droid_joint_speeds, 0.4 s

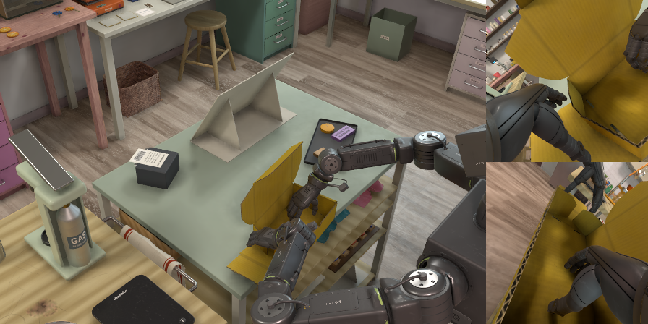R joints 74 32 -90 76 101 -51 -41, 567 -85 817, -1 -6 -100, 24 97 -6, 59, tips 12 3 105, 18 74 105, 3 74 105, -11 76 102, -23 77 90. L joints 70 47 -87 114 32 -66 81, 539 128 860, 10 -12 -99, -99 -2 -10, 81, tips 12 11 103, 18 -89 104, 3 -90 106, -11 -90 102, -24 -88 86. Torso joints 675. Base. Camera -111 968 2027, 52 -58 -62, -74 -68 1

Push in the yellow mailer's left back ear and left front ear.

[0.00, 0.00, 0.00, 0.00, 0.00, 0.00, 0.00, 0.22, 0.000, 0.000, 0.000, 0.000, 0.003, 0.000, 0.000, 0.005, 0.000, 0.000, 0.000, 0.000, 0.000, 0.000, 0.000, 0.03, -0.16, -0.05, -0.08, -0.03, -0.05, 0.08, 0.00, 0.000, 0.000, 0.000, 0.000, -0.002, -0.001, 0.000, 0.000, 0.000, 0.000, 0.000, 0.000, 0.000, 0.000, 0.000, -0.001, 0.000, 0.000, 0.000]
